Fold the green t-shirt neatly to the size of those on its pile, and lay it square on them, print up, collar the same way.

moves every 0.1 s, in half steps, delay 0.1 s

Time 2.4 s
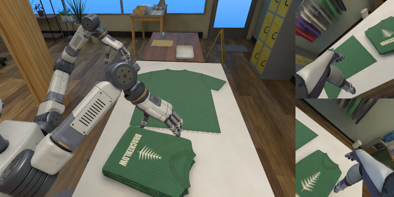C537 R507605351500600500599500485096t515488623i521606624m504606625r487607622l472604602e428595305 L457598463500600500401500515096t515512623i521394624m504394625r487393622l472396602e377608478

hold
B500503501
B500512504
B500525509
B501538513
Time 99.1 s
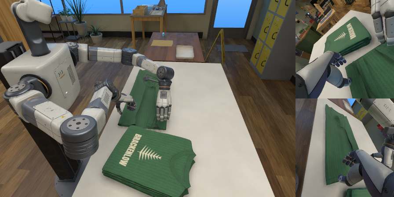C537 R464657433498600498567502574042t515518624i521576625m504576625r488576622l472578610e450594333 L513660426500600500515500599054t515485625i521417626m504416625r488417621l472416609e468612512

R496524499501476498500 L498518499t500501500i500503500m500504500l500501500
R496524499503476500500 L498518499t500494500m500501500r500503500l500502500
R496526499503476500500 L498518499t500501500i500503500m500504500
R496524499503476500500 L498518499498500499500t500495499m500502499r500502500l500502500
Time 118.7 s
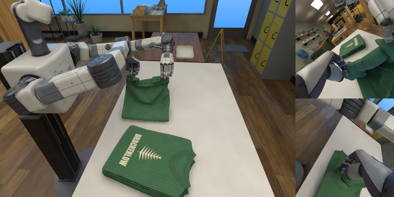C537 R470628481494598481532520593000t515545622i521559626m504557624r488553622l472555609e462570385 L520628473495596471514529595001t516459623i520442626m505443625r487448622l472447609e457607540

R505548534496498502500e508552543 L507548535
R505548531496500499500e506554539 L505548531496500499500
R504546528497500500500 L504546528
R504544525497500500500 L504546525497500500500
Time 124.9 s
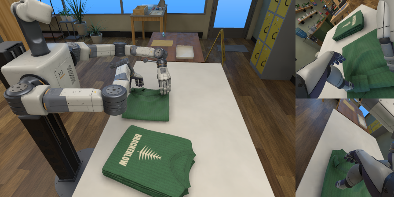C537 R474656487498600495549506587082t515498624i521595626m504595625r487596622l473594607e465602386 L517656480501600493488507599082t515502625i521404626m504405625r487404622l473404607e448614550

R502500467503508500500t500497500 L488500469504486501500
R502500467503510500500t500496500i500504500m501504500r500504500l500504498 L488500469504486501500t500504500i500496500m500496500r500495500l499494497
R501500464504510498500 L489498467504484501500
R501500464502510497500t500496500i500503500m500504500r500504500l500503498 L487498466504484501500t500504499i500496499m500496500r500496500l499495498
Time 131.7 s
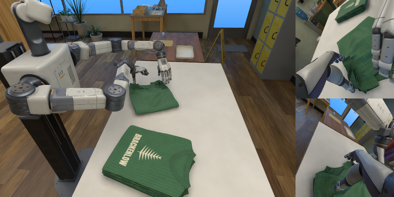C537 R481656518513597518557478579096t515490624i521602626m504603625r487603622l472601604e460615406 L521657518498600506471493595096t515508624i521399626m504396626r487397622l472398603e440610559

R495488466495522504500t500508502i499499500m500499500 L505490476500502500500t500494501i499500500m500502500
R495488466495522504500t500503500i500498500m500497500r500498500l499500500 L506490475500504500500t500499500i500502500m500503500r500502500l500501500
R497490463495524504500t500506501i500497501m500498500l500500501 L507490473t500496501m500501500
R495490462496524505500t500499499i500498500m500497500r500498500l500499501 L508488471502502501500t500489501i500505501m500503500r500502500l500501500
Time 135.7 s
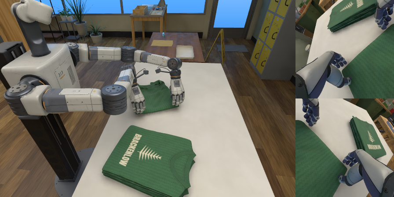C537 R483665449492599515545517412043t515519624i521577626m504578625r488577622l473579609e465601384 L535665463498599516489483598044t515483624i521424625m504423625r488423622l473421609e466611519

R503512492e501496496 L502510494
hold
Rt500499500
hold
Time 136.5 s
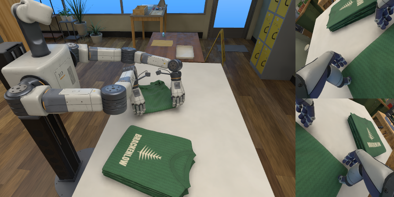C537 R484667448493598516540517410042t515519624i521575625m504577625r488576622l473579609e465600384 L535667462498598517490482598041t515481624i521425625m504424625r488423622l472422609e467612517

R502512494t500509499i500495500m500497500r500499500 L501514496502500501500t500501500m500501500l500501500
R501514496t500499500i501500500m500501500r500494500l500494500 L501514496503500500500t500499500i500501500r500507500l500506500
R501514496503500500500t500497500i500501500m500498500r500499500l500499500 L502514494503500500500t500501500i501500500m500501500r500502500l500501500
R501514496t500496501i500501500r500499500l500499500 L501516496t500498500i500501500r500505500l500505500
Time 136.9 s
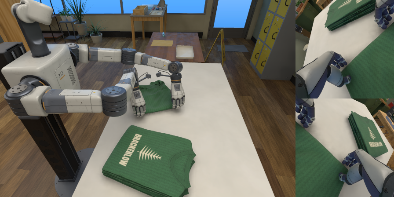C537 R484669447492598517540518410032t515525624i521571625m504575625r488574622l473576609e465601383 L535669461498598518490481598038t515479624i521427625m504426625r488426622l472424609e467613515

R502512494502500501500 L501514496503500500500t500493499i500504500m500502500
R501512496502500501500 L501512496t500498500i500501500m500501500
R500510497 L501510498t500502500r500497500l500497500
R498508499 L500508500t500504501i500498500
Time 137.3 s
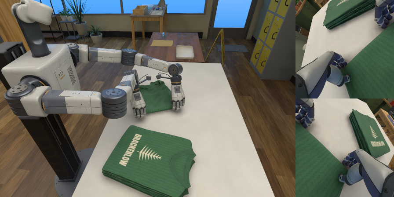C537 R484672446492598518540520411036t515521624i521572625m504573625r488573622l473575609e465603381 L536672460499598520490480597032t515475624i521429625m504427625r488431622l472429609e467614514

R500506500 L500508503t500504500
R500506503 L500508503t500503500
R500508503 L500510503t500502500
hold
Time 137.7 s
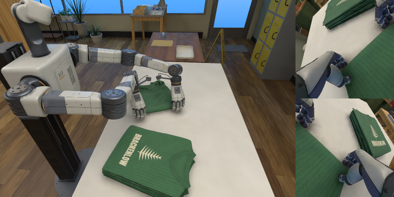C537 R484673446492598518540520411036t515521625i521572625m504573625r488573622l473575609e465604381 L536673460499598520490480598036t515479624i521428625m504427625r488427622l472425609e467615514

Rt499500500 Lt500501501
Li500498501
Ri500501501
Li500497501
hold
Lt501500500
Ri500502500 Li500496501
Rt500502500i500499500m500497501r500498500l500498500 Lt500497500i500499501m500502501r500502500l500502500
R500510503500500503500t500506499i500497499m500499500r500494500l500494500 L502512504502500501500t500494499i500501500m500501500r500506500l500505500
Rt501512498i500493499m500498500 Lt501488497i500505499m500503499l500506500
Rt502519495i500489498m500497498r500496500l500495500 L502512504502500504500t501481495i500510498m500505498r500505500l500505500
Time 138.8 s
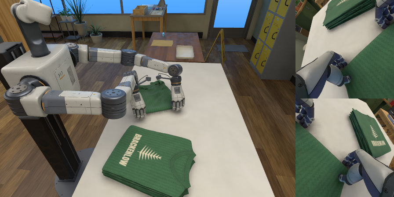C537 R484673446493598518540519410034t515522624i521571625m504571625r488571622l473573609e465604381 L536673460499598519490481598034t515477625i521429625m504428626r488430622l472428609e467615513

R500506500500500503500t502524492i500488497m500495498r500498500 Lt502476492i500513497m500506498
R501504498502500504500t502520493i500490497m500494499r500497500l500497500 L500508503503500502500t502481494m500505499
R501504498503500502500t501514495i500492498 L500506500503500500500t501486495i500508498m500505499r500502500l500502500
R501506498503500502500t501510497i499492498m500496500r500497500l500497500 L500506497506500499500t501490497i499507498m500504500r500503500l500503500
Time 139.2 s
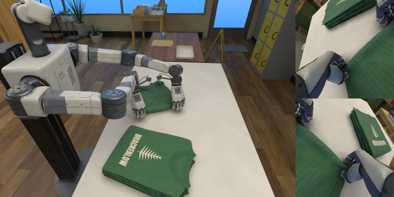C537 R484674446491598519540521411008t517541620i521561623m504567623r488566622l473568609e465604381 L536674460497598520490479597008t517459620i521439623m504434623r488434622l472432609e467615512

R501506498503500502500t501510497i499491498m500497500r500497500l500497500 L500508500t501489497i499508498m500504500r500504500l501504500
R501506498505500504500t501511497i499490498m500496500r500496500l500497500 L500508500506500502500t501488496i500509498m500504500
R501506498508500503500t501512496i500490497m500496499l500497500 L500508500506500502500t501488495m500504499r500503499l500503500
R500508500508500503500t501513495i500489497m500496499r500496500l500497500 L501510498509500501500t501487495i500511497m500505499r500503499l500503500
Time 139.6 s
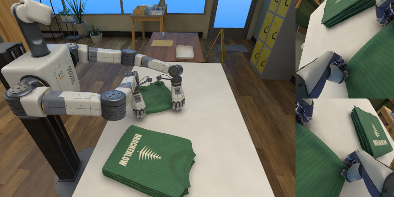C537 R484674446490597521539524411005t517542620i520561624m504563624r488563622l473564609e465604380 L536674460498597523490477597005t517458621i521439624m504437624r488438622l473436609e468614512

R502508501506500505500i500488497m500496499l500497500 L500510500509500501500
R502508501505500504500m500496499 L500510500509500501500r500502500
R502508501506500505500t501514494i499488496m500496499r500497499 L500512503506500502500t501485494i499511497m501505499r500502500l500502500
Rt501516494i499488496m500496499r500497499l500498500 L500512503506500502500r500502500
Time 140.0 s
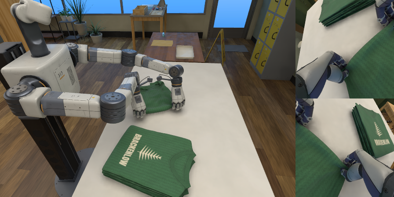C537 R484674446488596526539528412004t517541621i521559625m504561624r488560622l473561609e465605377 L536674460497596528490471595004t517458621i521440624m504439624r488440621l473439609e468613509

R500508503505500504500m500496499 L500512503506500502500r500502500
R499508502505500504500i500487496m500496499r500497500 L500512503506500502500t501483493i500512496m500505498r500502500l500501500
Rt501516493m500495498l500499500 L502510504504500501500l500501500
Rt501517493l500499500
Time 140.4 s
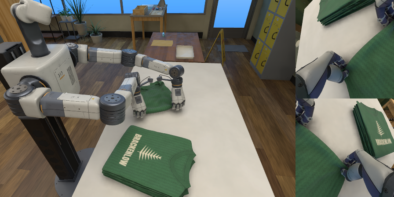C537 R484673446487595528538531413003t517541622i520560625m504561624r487559622l473559609e465605375 L535674460497595531490469594004t517459622i521441625m504440624r488442622l472441609e469612508

R500508503i499486495r500497499 Li499512496m500505498r500501500l500501500
Rl500499500
Rm501495499 Lr500502500
hold
Rt501518492l500499500 Li499513496
Rm500495498
Rr500497499 Lm500505498l500501500
Ri499485495 Lt501482492i500513495
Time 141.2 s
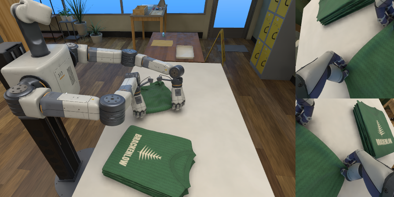C537 R484673446487595530538532413003t517541622i521559625m504559625r487557622l473557609e465605375 L535673460497595532491468594003t517459622i521441625m504441624r488444622l472442609e469612507

R500506503
R500500503t501519492m500495498 L501504506m501505498
R500490503502498501500r501498500l500499500 L501494506
R500476503m500495498 L503480507
R500466503t501519492i499484494m500494498 L502466504
R499460504r500498499 L499458504
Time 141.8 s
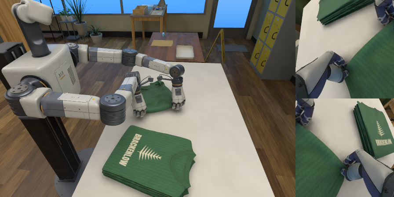C537 R484671446486594530539533414003t517541622i521559626m504559625r487555622l473556609e465604374 L536672460496594533490467594003t517459622i521441625m504441624r488444622l472443609e469611508

R500456507l500499500 L499456504
R499454509t501520491 L501454508
R500454510r500498500 L499454509t501482492r500501500
R499454512e503468510 L497454510
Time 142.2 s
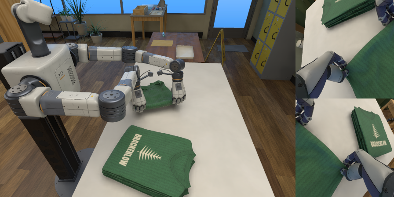C537 R484664447486594530539533414002t517541623i520559626m503558625r487554622l473555609e465600375 L536665461497594533490467594003t517459622i522441625m504441624r488445622l472443609e469607510

R496456512 L496454512
R495456514e499450514 L497458515
R495462514 L497462515
R498466513 L497466515
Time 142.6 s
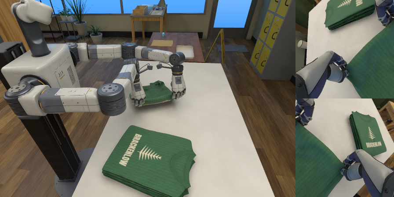C537 R483654450486594530539533414002t517541623i520559626m503558625r487554622l473555609e465593377 L535655464497594533491467594003t517459622i522441625m504441624r488445622l472443609e469603513

R496472512i500483494e499476512 L496470512
R497480508e499476509 L495482506
L498492503
Rt500521491m501494498 L500500500
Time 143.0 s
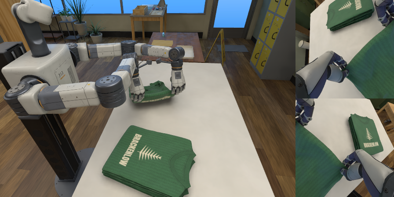C537 R483648452486594530539533414002t518541623i522559626m503558625r487554622l473555609e465587379 L534649466497594533490467594003t517459622i522441625m504441624r488445622l472443609e468600516

Rl500499500
hold
Rr500498499
Rt500522490
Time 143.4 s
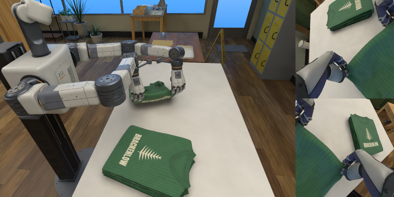C537 R483648452486594530539533414002t518541623i522559626m504558625r487554622l473554609e465586379 L534649466496594533491467594003t517459622i522441625m504441624r488445622l472443609e468600516

hold
L500500500
hold
R499494502 L499494502
R498482506498500499500 L498482506
R497470510e497474515 L499470509
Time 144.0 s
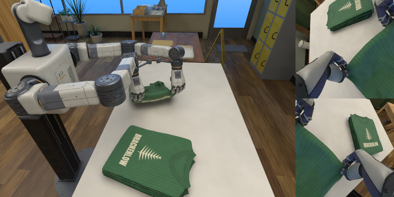C537 R483647452486594530539533414002t518541623i522559626m504558625r487553622l473554609e465586379 L534648466496594533491467594003t517459622i522441625m504441624r488445622l472443609e468600516

R496464512497500498500e494460518 L496462512497500500500
R496458512e492452521 L496456512496500499500
R495452514496500499500e489448522 L495450514
R497450515496500499500e488452523 L495450514496500499500
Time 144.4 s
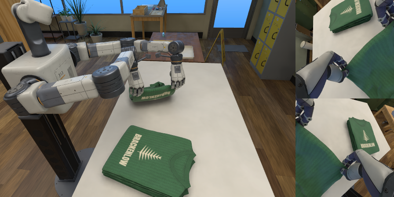C537 R482641454487595528539531413002t518541623i522559626m504558625r487553622l473554609e464580382 L534641468497595531490469594003t517459622i522441625m504441624r488445622l472443609e468597518

R495446516 L494444515
R495444516497500498500 L495444516496500499500
R494442518497500498500e487462525 L495442516497498500500
R495444516497500498500e484456525 L495442516496498499500
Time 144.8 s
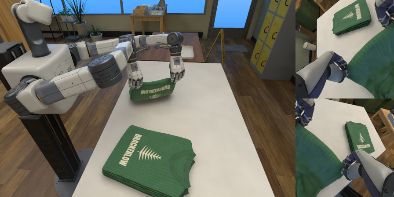C537 R481629458488596526539528412002t518541623i522559626m504558625r487553622l473554609e461571387 L533630472497596528490471595003t517459622i522441625m504441624r488445622l472443609e467593521

R494444518496500499500 L495442516496500499500
R495446516496500499500 L495444516496500499500
R495448516497500498500 L495448514497500500500
R495452514497500498500 L495450514497500500500
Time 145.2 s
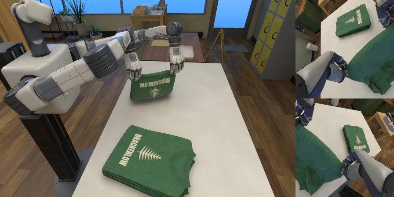C537 R480618461489597523539525412002t518541623i522559626m504558625r487553622l473554609e458564392 L532618475497597526489474596003t517459622i522441625m504441624r488445622l472443609e466588523

R496454512497500498500e482470521 L496454512497500500500
R496458512e478464521 L498458513497500500500
R497464510498500499500e479466519 L497464510497500500500
R497476508498500499500e485476514 L497474508
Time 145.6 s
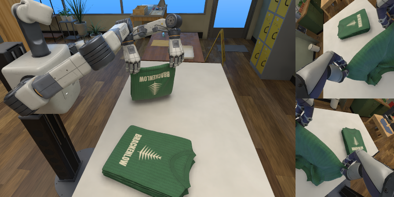C537 R480610463490597521540523411002t518541623i522559626m504558625r487553622l473554609e455558396 L531610477497597524490476597003t517458622i522441625m504441624r488445622l472443609e465584523

R499488504 L499486502
hold
hold
hold
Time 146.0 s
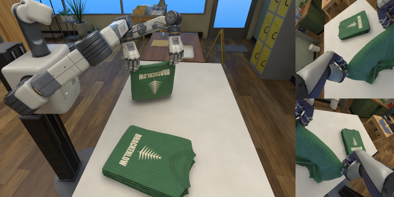C537 R479607464491597520540522411002t518541623i522559626m504558625r487553622l473554609e453555398 L531607478497597523490477597003t517458622i522441625m504441624r488445622l472443609e465582523

hold
R498494499 L500494500
R498484499e500484500 L500484500e499484502
R501470498e500468500 L500470500e499470504
R500456500e500454500 L498456499e499456504
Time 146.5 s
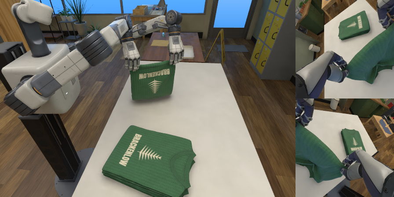C537 R479607464491597521540522411002t518541623i522559626m504558625r487553622l473554609e453554398 L531607478497597523490477597003t517458622i522441625m504441624r488445622l472443609e465581523

R498446499e499450502 L497446500e500450500
R497442500e497450500 L500442500e500448497
R500448500e499452502 L500448500e500452497
R500450500e499452502 L501450498e500452500
